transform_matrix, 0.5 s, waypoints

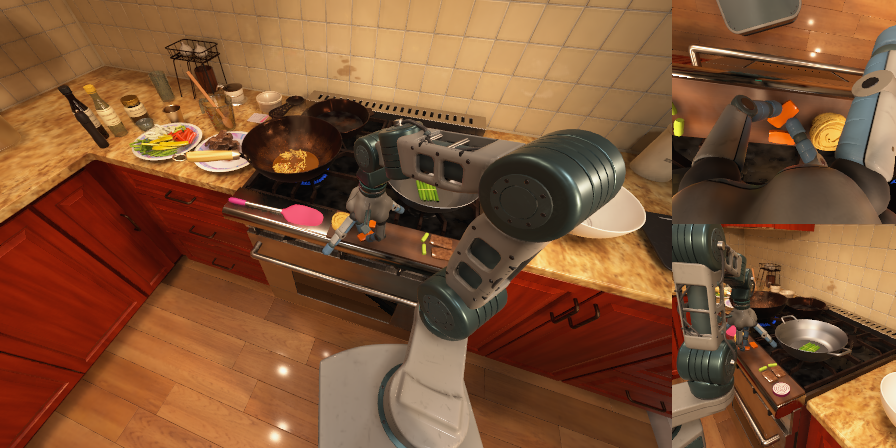R 447 70 962, 0 0 -100, 84 54 0, 15, tips 0 -17 158, 124 0 139, 0 17 158, -123 0 139. Base. Camera 16 161 1530, 63 -2 -78, -3 -100 0
matrix: -0.536 0.844 0.004 0.447 0.844 0.536 0.001 0.070 -0.002 0.004 -1.000 0.962; gripper: 0.015; thumb: 0.000 -0.017 0.158; index: 0.124 0.000 0.139; middle: 0.000 0.017 0.158; ring: -0.123 0.000 0.139
base: 0.000 0.000 0.000

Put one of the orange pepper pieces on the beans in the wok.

matrix: -0.583 0.812 0.003 0.435 0.812 0.583 0.001 0.064 -0.002 0.003 -1.000 0.962; gripper: 0.011; thumb: 0.000 -0.016 0.157; index: 0.120 0.000 0.142; middle: 0.000 0.014 0.156; ring: -0.119 0.000 0.142
